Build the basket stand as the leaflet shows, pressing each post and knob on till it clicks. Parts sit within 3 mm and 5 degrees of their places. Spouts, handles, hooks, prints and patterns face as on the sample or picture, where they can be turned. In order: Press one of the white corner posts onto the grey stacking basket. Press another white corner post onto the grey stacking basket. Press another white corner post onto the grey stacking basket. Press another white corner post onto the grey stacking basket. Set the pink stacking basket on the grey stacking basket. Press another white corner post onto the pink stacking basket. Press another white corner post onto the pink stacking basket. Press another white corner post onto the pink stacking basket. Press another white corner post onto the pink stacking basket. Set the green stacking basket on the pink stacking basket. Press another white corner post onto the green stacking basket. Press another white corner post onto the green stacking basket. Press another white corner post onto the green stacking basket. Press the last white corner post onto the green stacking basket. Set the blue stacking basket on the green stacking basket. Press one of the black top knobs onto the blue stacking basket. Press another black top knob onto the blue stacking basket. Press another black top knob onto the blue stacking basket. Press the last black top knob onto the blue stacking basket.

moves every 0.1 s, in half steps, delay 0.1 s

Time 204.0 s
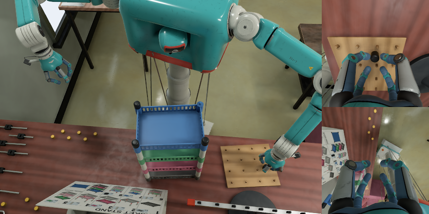C558 R393683411515599493569495572035t500476623i524500623m500524623r476500623e365633483 L607774346500600500574500433034t500524623i524500623m500476623r476500623e627657377

L500528502
L500524500e485520490
L500514500e491512493
hold
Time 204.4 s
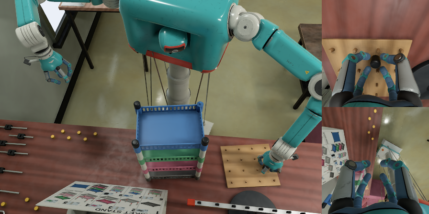C558 R393683410515599493569495572035t500476623i524500623m500524623r476500623e365633483 L607780347500600500574500433034t500524623i524500623m500476623r476500623e625662376

L500498502
hold
Lt500495500i496500500m500505500r504500500
Lt500489500i489500500m500511500r512500500
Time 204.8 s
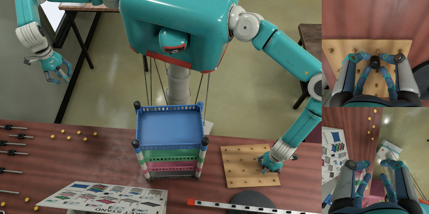C558 R393683411515599493569495572035t500476623i524500623m500524623r476500623e365633483 L607780346500600500574500433034t500523623i524500623m500476623r476500623e625662376

Lt500490496i486500495m500514494r514500495
Lt500497500i498500500m500503500r503500500
Lt500493497i492500496m500510496r508500496
Lt500479488i473500483m500528482r527500483
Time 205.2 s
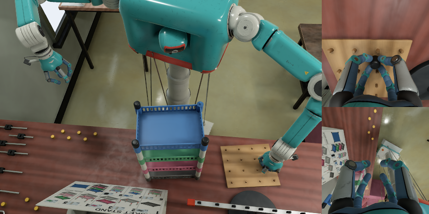C558 R393683411515599493569495572035t500476623i524500623m500524623r476500623e365633483 L607780347500600500574500433021t500517623i518500623m500482623r483500623e625662376

Lt500469476i460500465m500541463r540500464
Lt500467472i458500458m500544456r542500458
Li458500459m500543457
Lt500468473r541500459
hold
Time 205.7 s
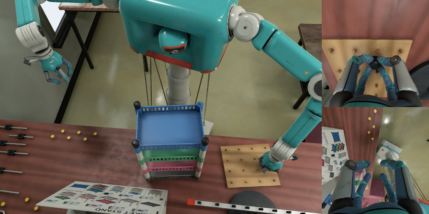C558 R393683411515599493569495572035t500476623i524500623m500524623r476500623e365633483 L607780347500600500574500433016t500514622i515500622m500484622r485500622e625662376

hold
L500480500
L498460502
L492432503
L481414510
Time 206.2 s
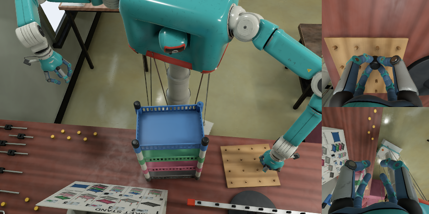C558 R393683410515599493569495572035t500476623i524500623m500524623r476500623e365633483 L607774347500600500574500433016t500514622i515500622m500484622r485500622e626659376

L464404514
L449404520
L439408525
L434412526
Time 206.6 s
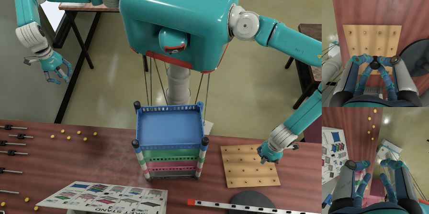C558 R393683411515599493569495572035t500476623i524500623m500524623r476500623e365633483 L598755350500600499574500433016t500514622i515500622m500484622r485500622e631645379

L432412526
L430412526
L430414526
L432414526502498500500e491472495
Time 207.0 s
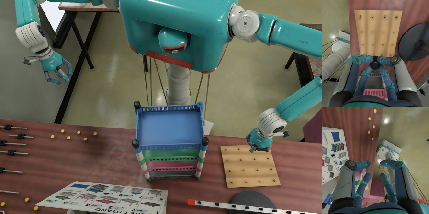C558 R393683411515599493569495572035t500476623i524500623m500524623r476500623e365633483 L583736355500600499574499433016t500514622i515500622m500484622r485500622e632637382

L432414526
L430414526
L430414526
L432414526
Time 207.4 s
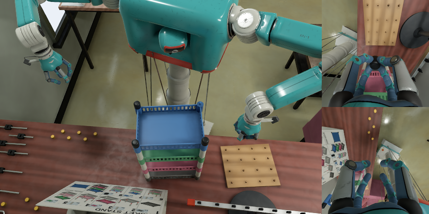C558 R393683410515599493569495572035t500476623i524500623m500524623r476500623e365633483 L570720360500600500575500433016t500514622i515500622m500484622r485500622e630631380

L432414526
L432414526
L430414528
L430414528
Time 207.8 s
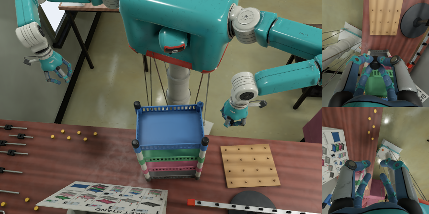C558 R393683411515599493569495572035t500476623i524500623m500524623r476500623e365633483 L553699366500600500575500433016t500514622i515500622m500484622r485500622e624629375

L430412526500500500500e441474456
L430412526e435468458
L430414526e428468461
L432424526e426470465
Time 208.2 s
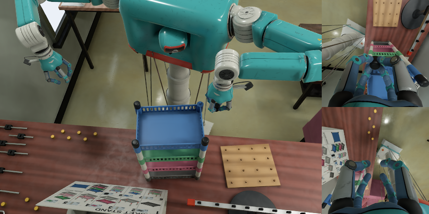C558 R393683410515599493569495572035t500476623i524500623m500524623r476500623e365633483 L538681371500600500575500433016t500514622i515500622m500484622r485500622e612624365

L441458523
L453492518
L476508511
L494508503
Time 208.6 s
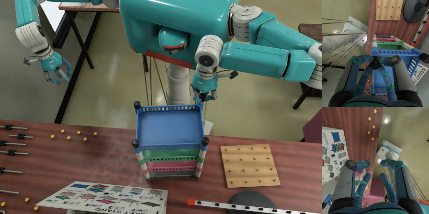C558 R393684410515599493569495572035t500476623i524500623m500524623r476500623e365633483 L526674375500600500575500433016t500514622i515500622m500484622r485500622e597620359

L502506502
hold
hold
hold
L500506500
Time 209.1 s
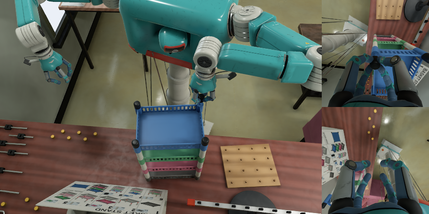C558 R393683411515599493569495572035t500476623i524500623m500524623r476500623e365633483 L526676375500600500575500433016t500514622i515500622m500484622r485500622e596621358

L500514502
L500518502
L500516502
L502516502
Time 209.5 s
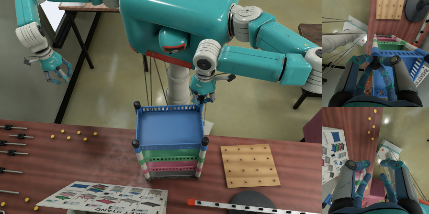C558 R393683410515599493569495572035t500476623i524500623m500524623r476500623e365633483 L526678375500600500575500433016t500514622i515500622m500484622r485500622e596622357

L502516502
L502516500
L500518502
L500518502m500543457r541499461
